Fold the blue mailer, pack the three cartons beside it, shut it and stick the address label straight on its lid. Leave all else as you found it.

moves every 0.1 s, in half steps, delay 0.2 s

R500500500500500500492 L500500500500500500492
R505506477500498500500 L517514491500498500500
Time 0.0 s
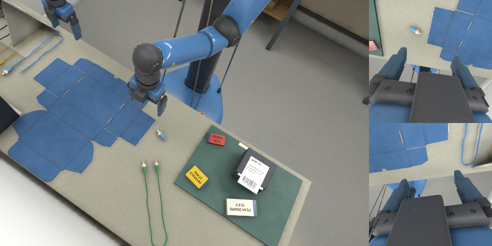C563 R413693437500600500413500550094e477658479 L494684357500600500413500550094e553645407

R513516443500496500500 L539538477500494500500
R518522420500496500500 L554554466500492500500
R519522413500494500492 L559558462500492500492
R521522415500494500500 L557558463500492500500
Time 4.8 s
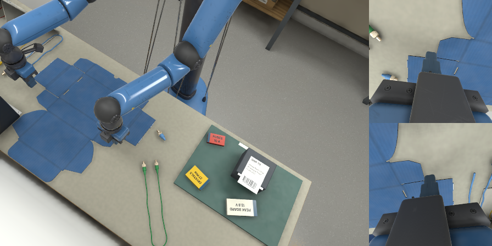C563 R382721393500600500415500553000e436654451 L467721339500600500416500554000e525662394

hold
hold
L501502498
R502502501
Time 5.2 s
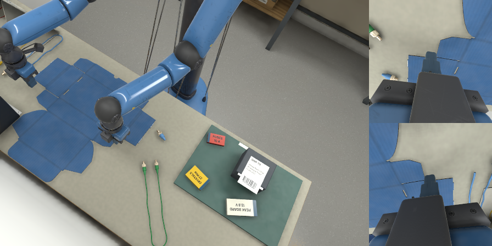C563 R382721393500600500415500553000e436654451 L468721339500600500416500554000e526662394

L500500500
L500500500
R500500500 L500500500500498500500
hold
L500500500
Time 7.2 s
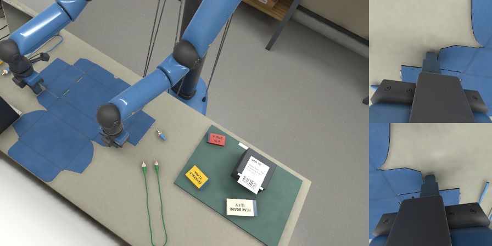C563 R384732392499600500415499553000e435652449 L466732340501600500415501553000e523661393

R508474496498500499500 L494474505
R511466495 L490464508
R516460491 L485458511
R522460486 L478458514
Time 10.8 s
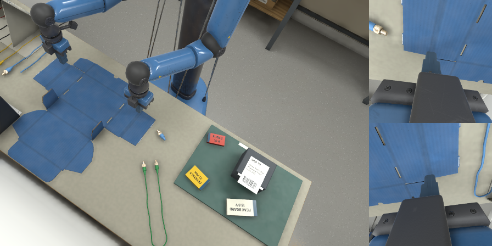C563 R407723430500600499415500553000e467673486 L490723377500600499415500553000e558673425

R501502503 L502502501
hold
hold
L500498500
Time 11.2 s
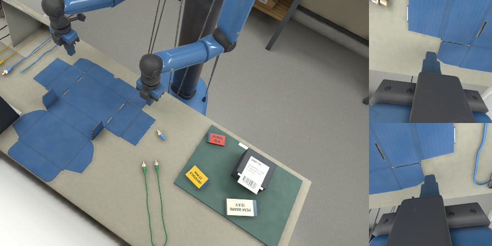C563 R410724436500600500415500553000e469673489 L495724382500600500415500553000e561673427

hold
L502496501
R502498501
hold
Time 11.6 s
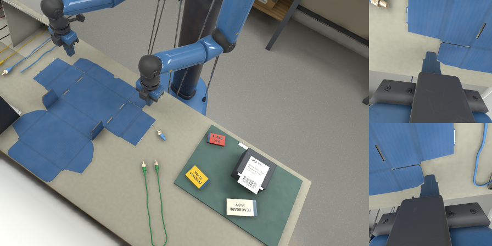C563 R409724436500600500415500553000e469673488 L495724382500600500415500553000e561673427

hold
hold
R501524498 L498524503
R502548494 L494546505
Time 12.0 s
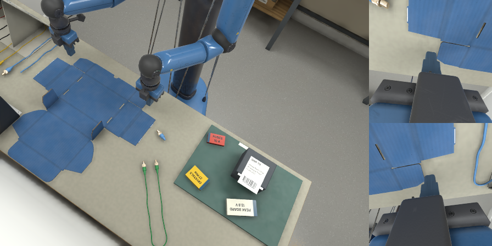C563 R410723436500600500415500553000e469673489 L495723382500600500415500553000e561673427

R503546495 L495542504
R502528497 L496528502
R508512496 L491514506
R513502492 L487500508
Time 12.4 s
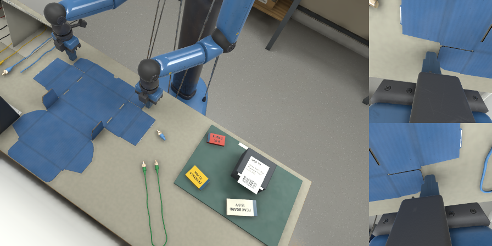C563 R410732435500600500415500553000e469673488 L494731383501600500415501553000e560673426

R511496495 L491494506
R505488496 L496486502
R506476495 L495474504
R509466494 L491466506
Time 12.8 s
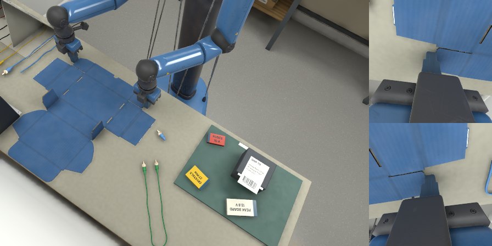C563 R411732434499600500415499553000e470673489 L492731384501600499415501553000e560673426

R516460491 L486460510
R521458488 L479458512
R526462484 L473462518
R531468480 L468466519
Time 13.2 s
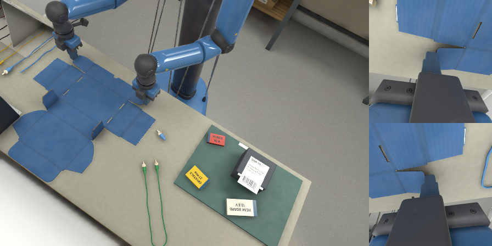C563 R413724433499600500415499553000e470673489 L491724385501600499415501553000e558673425

R537474477 L463472523
R541480475 L459480525
R543490473 L457488527
R544496472 L457494527
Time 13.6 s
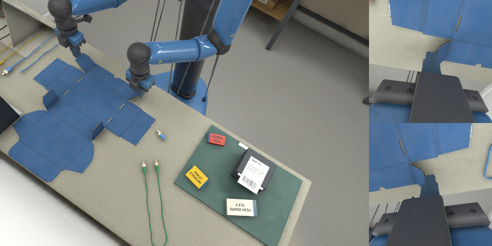C563 R420716429499600500416499554000e471673489 L484716389501600499415501553000e553673423

R544506472 L457504527
R543514473 L457510527
R540522474 L461520524
R536528476 L463528523
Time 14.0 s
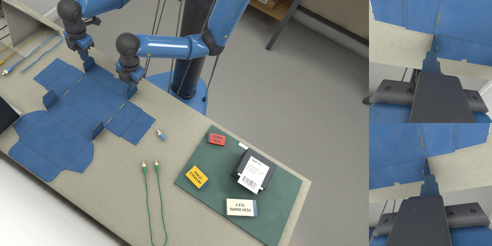C563 R430715423500600500416500553000e472673489 L474715395500600499415501553000e547673421

R532536478 L468540519
R527544482 L475548515
R513550492 L491554506
R501550498 L503552499
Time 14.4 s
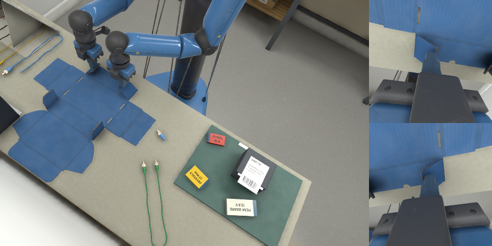C563 R437723418500600500415500553000e472673489 L466722400500600500415500553000e542672421

R499530502 L506532499
R499510502 L503510499
hold
R494500505 L507500497
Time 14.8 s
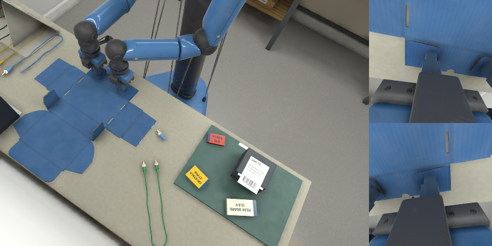C563 R438730417500600500415500553000e473673489 L466730400500600500415500553000e543672421

R474468516 L526468484
R451436532 L550436469
R433436544 L568436457
R420456549500500500540 L579458448500500500540
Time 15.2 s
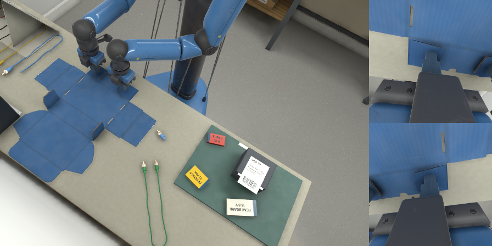C563 R434725420500600500415500553000e472673490 L469725398500600500415500553000e547673421

R409484527501500498540 L566486429502500501540
R400506501499500497540 L542508410502500504540
R395520479498500496540 L522520397504500505540
R394524466496500495540 L513526393504500505540
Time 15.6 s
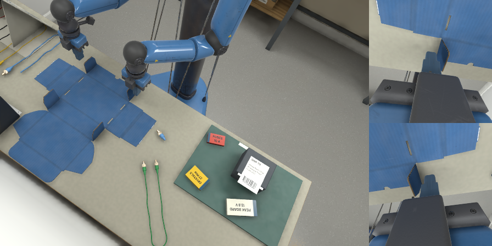C563 R416718427502600499415502553000e466672484 L484718384498600501415498553003e553673422

R397524463495500494540 L510526393504500505535
R406522467496500495527 L509522402503500507500
R445510482 L507512440
R482500495 L505502479
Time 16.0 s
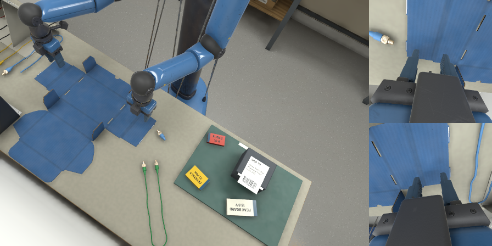C563 R393724420507600496416508553055e449667472 L487724361494600505415492553059e547672413

R499498502499500502500
hold
R501502498 L500502500
R505520496 L501520496
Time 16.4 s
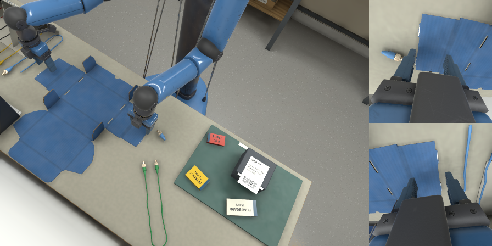C563 R389725419507600496416509553060e447666471 L488724356493600505415491553060e546672412

R511536495500502500500 L501536491500502500500
R509534497 L501534496
R507522497 L499524502
R511510495 L493512507
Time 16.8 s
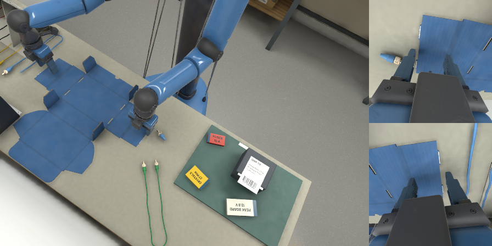C563 R390730418507600496416509554060e448667471 L488730355493600505416491553060e546672412

R515504493498500499500 L487500508
R512494493496500492500 L488492507505500506500
R508482496491500484500 L493480503510500514500
R507468493488500479500 L493468503512500521500
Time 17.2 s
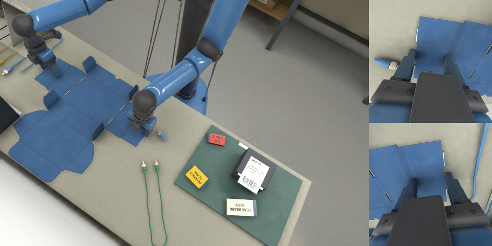C563 R392731417507600495416509554062e448667471 L487731357493600505416491553061e546672412

R512462494484498477500 L491460506513500523500
R516458491484498477500 L488456511516500523500
R520458489486500478500 L483458515514500522500
R525464485489500480500 L478462514510500517500
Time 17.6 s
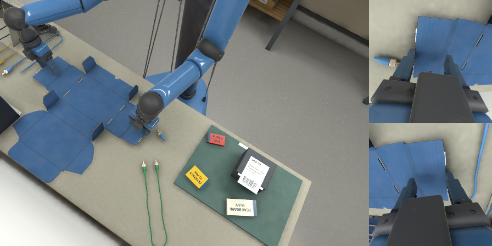C563 R392725416521597486418525552062e444665471 L486724357479597513418475552061e548672412

R525472485493500485500 L475470515508502510500
R520486489498500496500 L483484510
R508496496502500504500 L493494503498500499500
R494498505508500510500 L509498494494500488500
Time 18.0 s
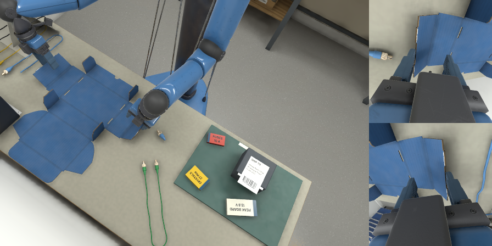C563 R396717414530594481421535551061e444665471 L483717359471594519421465550061e548672411

R487498508510500517510 L515496489488506482505
R513504485511500520500 L498490489484540489500
R545508458510500521532 L476486493485574494512
R561510447507500522500 L466486493485588497500
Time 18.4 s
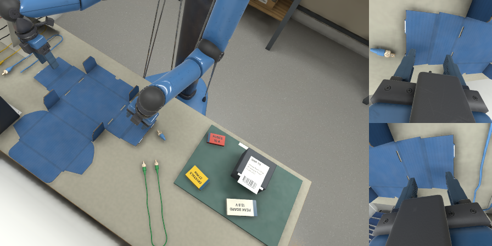C563 R395717414519597487418523553060e448666471 L484716358480597514422476557061e545671410

R562512445506500523500 L464486492485592497513
R557518449505500521500 L464486492485592497500
R552526456503502517500 L463486494485592497500
R545546466503502509500 L464488492483592496500
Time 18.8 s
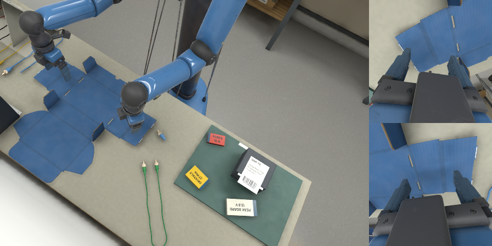C563 R408719403502600493416506553092e457668469 L477713356492599511475487596085e536668404

R536562476501500503500 L462488491485588497500
R519552486 L449492487488568499500
R505532496 L434494484491544499500
R501520498 L419500481496522499500
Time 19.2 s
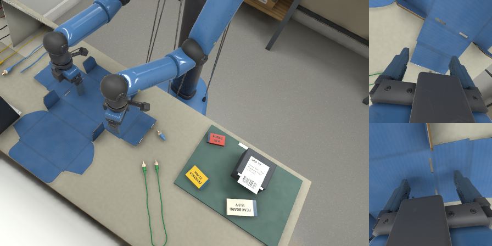C563 R417730396496600495416499554092e460669468 L468710354500600503541497591085e528665401

R500526500 L414506477
R500528500 L445506482
L478504490
hold
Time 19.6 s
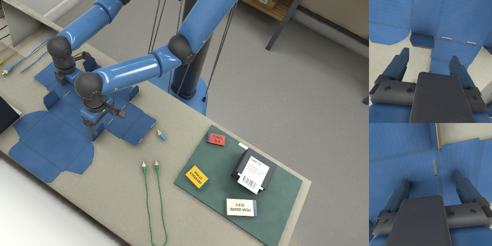C563 R417731396496600494416500554092e459668468 L451710350500600500554500584085e515657395

hold
hold
hold
L496504495
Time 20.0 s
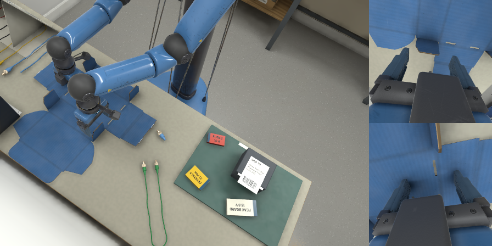C563 R417732396496600494416500554092e459668467 L451710350500600500554500584085e515657395

L496506492
R500528500 L494508491
hold
hold
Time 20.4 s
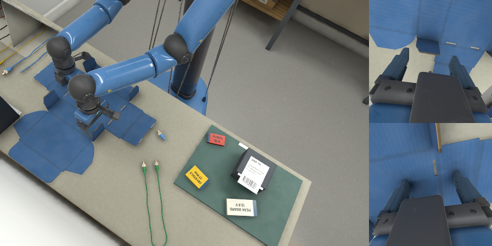C563 R417732396496600494416500554092e459668467 L450711349500600500554500584085e515657395

L495502497
hold
L498526496
L499576497
L502590501
L504552505
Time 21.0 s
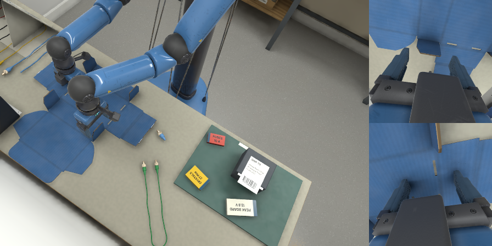C563 R417732396496600494416500554092e459668467 L450715349500600500554500584085e515657394

L504510508
L505490511
L508484513
L510482517
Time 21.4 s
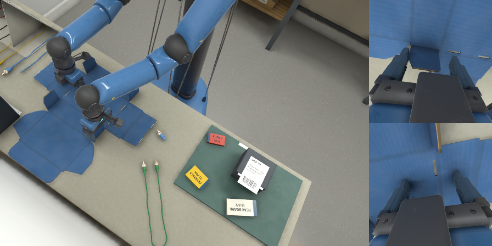C563 R417732396497600495416500554092e459668467 L452724351500600500554501584085e517659396

L512480521
L515482525
L518484527
L518486530
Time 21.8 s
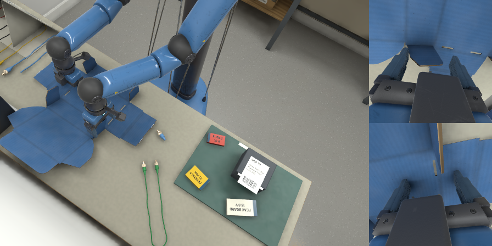C563 R417732396497600495416500554092e459668467 L454719354499600499554502584086e521662400

L519492532
L522498535
L522504535
L522508535
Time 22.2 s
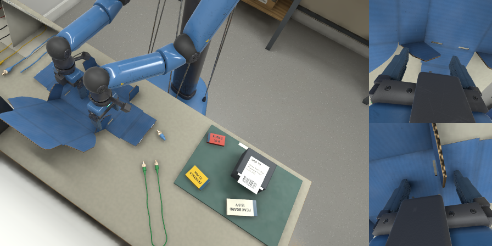C563 R417732396497600495416500554092e459668467 L458715361499600498554502584086e526665405

L514504522
L498492499
L496482495
L512476521
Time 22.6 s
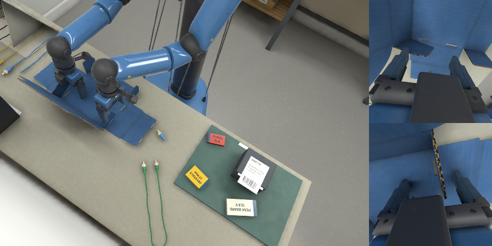C563 R417732396496600494416500554092e459668467 L462714367499600499554502584085e529667407

L534484553
L548496574
L555506586
L557510587
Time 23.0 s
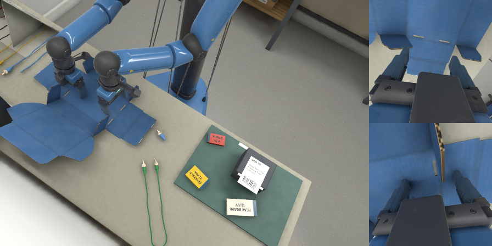C563 R417732396497600495416500554092e459668467 L467709374499600499554501584085e537670413

L545508569
L521506534
hold
hold
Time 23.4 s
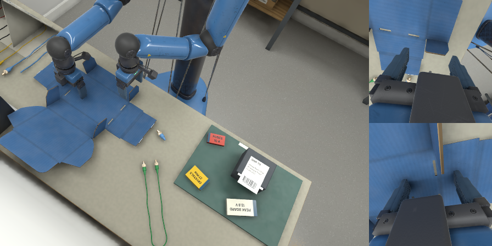C563 R417732396496600494416500554092e459668467 L478710392499600499554501584085e549673421

hold
hold
L495556494
L491602492
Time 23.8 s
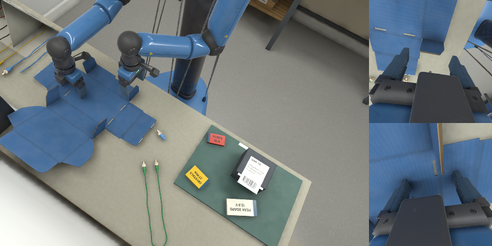C563 R417732396496600494416500554092e459668467 L478710392500600500554500584085e549673421

L491576489
L489526485
L488496482
L488484482
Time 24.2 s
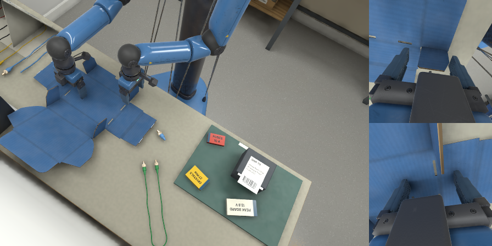C563 R417732396496600494416500554092e459668467 L477725390500600500554500584085e549673421

L484478477
L480478472
L477480470
L477482467497500501492
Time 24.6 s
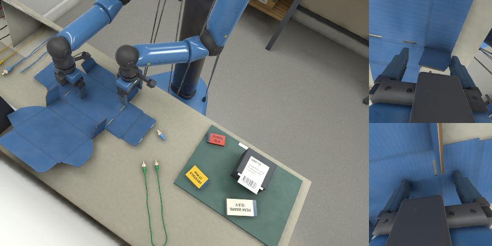C563 R417731396496600494416500555092e459668467 L476721388500600501554499584086e546672419

L478484468
L479488471
L477492470499500502500
L478498468
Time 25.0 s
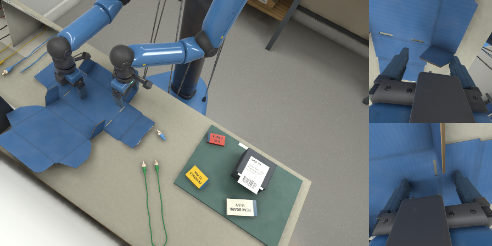C563 R417731396496600494416500555092e459668467 L472716383501600501554499584086e541671416

L478504468497500501492
R501528503497498501500 L480510469
R502524501478498514500 L480516469497500501492
R503520499459498528500 L480520469
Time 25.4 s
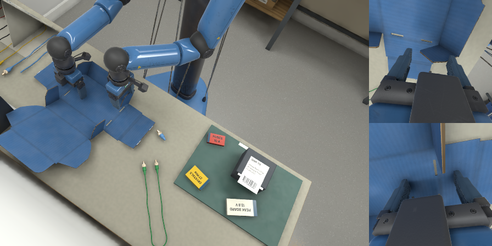C563 R417731396496600493416500555092e460668468 L469714378501600501554499584073e536670413

R503518499457498527500 L482524473498498503492
R502518501465498522500 L486524478
R502518501473498518500 L491520484497500501492
R502520501478498514500 L497512491
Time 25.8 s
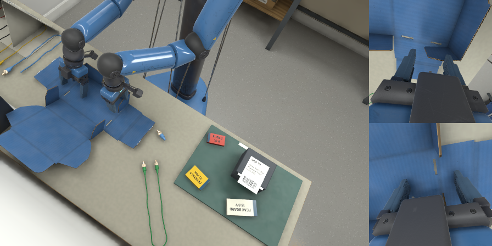C563 R417730396478592466416500555092e470673486 L465715373500600501554499584057e533669410

R502520501490498508500 L490480483498500499507
L480452469499500502536
L464462446
L455490431
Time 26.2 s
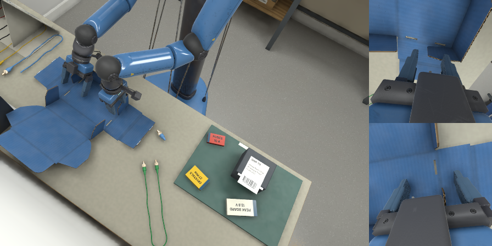C563 R417730396469583453416500555092e474673492 L464712370500600500554500584049e530667408

L450502424
L455502428
L472502456
L490502483
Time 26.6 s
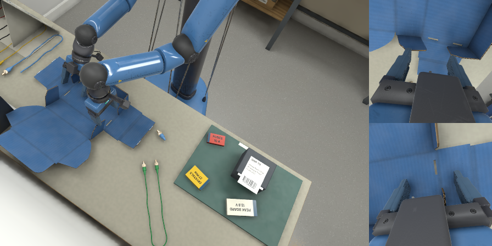C563 R417730396470583454416500555092e474673492 L454709355500600500554500584085e518660398

hold
hold
L498504499
hold
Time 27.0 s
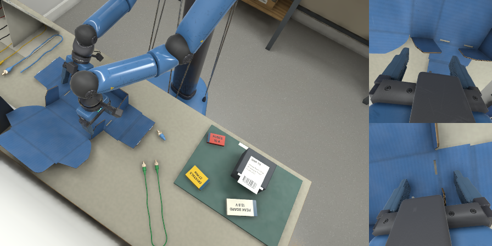C563 R417730396470583454416500555092e474673492 L452709351500600500554500584085e517659396

L498504499
hold
L498502499
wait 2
L493542495501504498500
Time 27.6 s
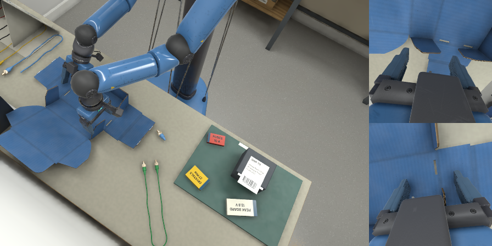C563 R417730396470583454416500555092e474673492 L452709352500600500554500584085e518659397

L490576493501508498500
L497556501
L506520509
L512496518
